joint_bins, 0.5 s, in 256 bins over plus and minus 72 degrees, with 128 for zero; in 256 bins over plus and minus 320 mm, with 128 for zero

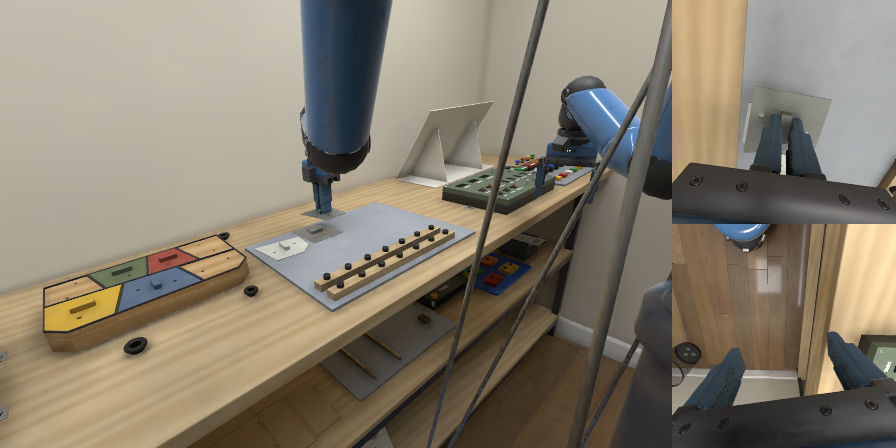R joints 20 9 103 0 -112 28, 456 -352 89, 0 0 -100, 74 67 0, 94. L joints -1 30 69 0 -99 121, 610 209 73, 0 0 -100, -87 -50 0, 12. Torso joints 778. Base. Camera -225 298 364, 92 -13 -38, -17 -98 -6

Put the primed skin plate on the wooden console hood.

128 128 127 128 128 128 255 128 128 127 128 128 128 0 128 113 154 128
